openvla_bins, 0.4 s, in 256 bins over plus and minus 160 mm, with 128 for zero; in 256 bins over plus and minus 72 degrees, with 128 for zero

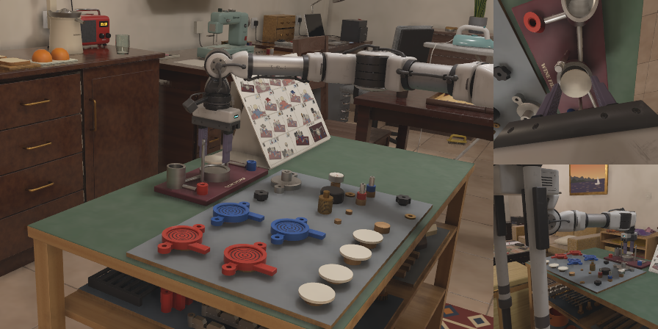R -79 -23 1442, -6 95 30, -85 -21 48, 57. Base. Camera 497, 6 -95 -31

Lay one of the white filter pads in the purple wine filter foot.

128 129 128 128 128 128 127 128 128 128
